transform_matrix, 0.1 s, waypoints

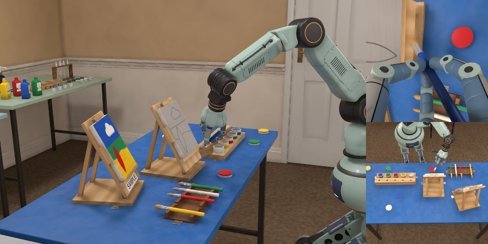R 520 138 151, 19 -39 -90, -69 59 -41, 8, tips 0 -11 145, 11 6 145, -11 6 145. Base. Camera 427 1634 608, 12 -96 -25, -99 -12 -1
matrix: -0.693 -0.694 0.194 0.520 -0.703 0.591 -0.395 0.138 0.159 -0.410 -0.898 0.151; gripper: 0.008; thumb: 0.000 -0.011 0.145; index: 0.011 0.006 0.145; middle: -0.011 0.006 0.145
base: 0.000 0.000 0.000

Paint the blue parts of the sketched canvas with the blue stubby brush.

matrix: -0.784 -0.619 0.045 0.490 -0.588 0.718 -0.373 0.064 0.199 -0.319 -0.927 0.166; gripper: 0.000; thumb: 0.000 -0.007 0.143; index: 0.002 0.002 0.141; middle: -0.002 0.002 0.141
